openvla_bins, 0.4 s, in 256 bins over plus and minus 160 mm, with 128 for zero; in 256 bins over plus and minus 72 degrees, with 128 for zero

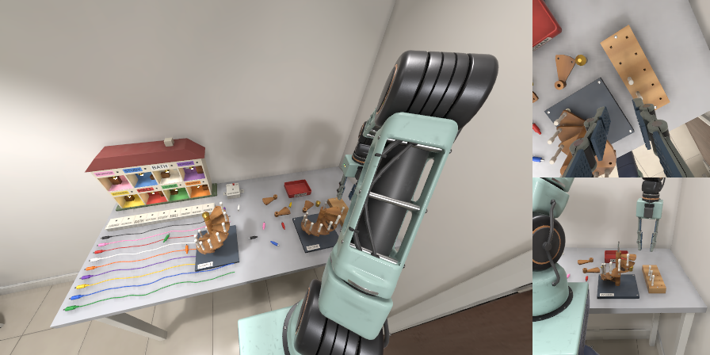R 332 72 740, 1 74 67, 100 3 -5, 36. Base. Camera 729, 0 -74 -67

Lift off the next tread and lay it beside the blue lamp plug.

81 113 77 128 113 115 67 128 128 128
